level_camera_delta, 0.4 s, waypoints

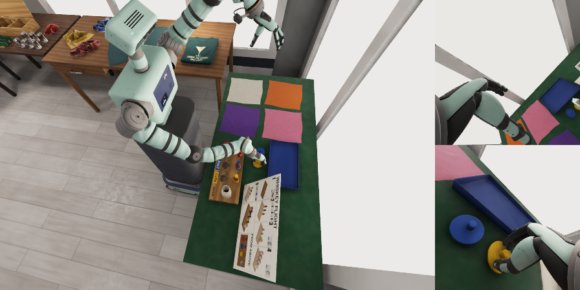R 179 1106 490, 0 100 0, 93 0 -36, 31, tips 13 18 105, 18 61 105, 4 61 106. L 149 469 678, 0 100 0, -97 0 23, 81, tips 13 10 103, 18 -89 104, 3 -90 105. Base. Camera 1129, -5 87 49, 100 6 0

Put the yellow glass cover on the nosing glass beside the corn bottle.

R499500499500500500486t500507500i500493500m500491500 L500500500 B500500500
